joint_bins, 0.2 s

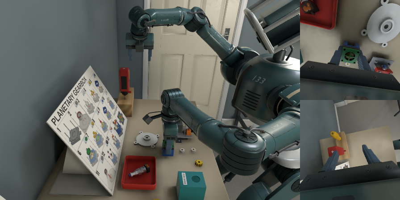R joints 132 9 -128 58 -64 111 -55, 526 -198 285, -5 -50 -87, -100 8 1, 70. L joints 91 32 -92 104 -89 89 -113, 433 96 29, 0 0 -100, -10 -99 0, 41. Torso joints 315. Base. Camera 577 743 576, -9 -88 -47, -100 9 3

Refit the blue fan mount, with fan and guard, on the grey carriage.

128 128 128 128 128 128 128 162 131 128 130 128 131 131 128 91 128 128 128 128
